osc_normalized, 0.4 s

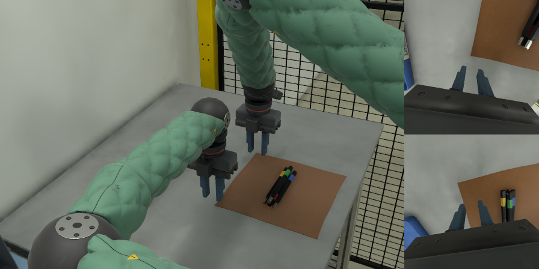R 621 -554 53, -1 0 -100, -100 9 1, 29. L 657 -327 58, -1 1 -100, -100 8 1, 26. Base. Camera 298 464 766, 37 -77 -53, -91 -41 -4

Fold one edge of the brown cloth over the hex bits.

[0.083, -0.214, -0.117, 0.000, 0.000, 0.000, 0.54, -0.014, -0.231, -0.145, 0.000, 0.000, 0.000, 0.53, 0.000, 0.000, 0.000]
